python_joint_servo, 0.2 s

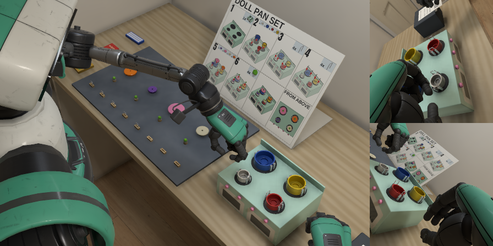R joints 23 22 -1 83 84 -74 -70, 538 -171 137, 21 46 -86, 36 79 50, 12, tips 15 33 124, 21 60 125, 4 61 125, -12 61 122, -28 63 109. L joints 40 49 -51 111 60 -56 -5, 462 104 123, 2 -2 -100, -61 79 -3, 5, tips 17 -33 106, 18 -61 108, 6 -44 73, -10 -40 65, -22 -40 59. Torso joints 292. Base. Camera 99 -584 1029, 24 66 -71, 94 -34 0
right.servo_j([0.404, 0.383, -0.024, 1.442, 1.461, -1.293, -1.221])
right.gripper.move(0.012)
right.move_thumb(0.015, 0.033, 0.124)
right.move_index(0.021, 0.060, 0.125)
right.move_middle(0.004, 0.061, 0.125)
right.move_ring(-0.012, 0.061, 0.122)
right.move_little(-0.028, 0.063, 0.109)
left.servo_j([0.702, 0.861, -0.894, 1.932, 1.051, -0.979, -0.089])
left.gripper.move(0.005)
left.move_thumb(0.017, -0.033, 0.106)
left.move_index(0.018, -0.061, 0.108)
left.move_middle(0.006, -0.044, 0.073)
left.move_ring(-0.010, -0.040, 0.065)
left.move_little(-0.022, -0.040, 0.059)
torso.move(0.292)
base.move(0.000, 0.000, 0.000)

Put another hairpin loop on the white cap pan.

right.servo_j([0.404, 0.383, -0.025, 1.442, 1.460, -1.292, -1.222])
right.move_ring(-0.013, 0.061, 0.122)
left.servo_j([0.611, 1.003, -0.872, 2.060, 0.940, -0.918, 0.131])
left.move_thumb(0.017, -0.032, 0.106)
left.move_middle(0.006, -0.043, 0.074)
left.move_ring(-0.010, -0.041, 0.067)
left.move_little(-0.021, -0.039, 0.059)
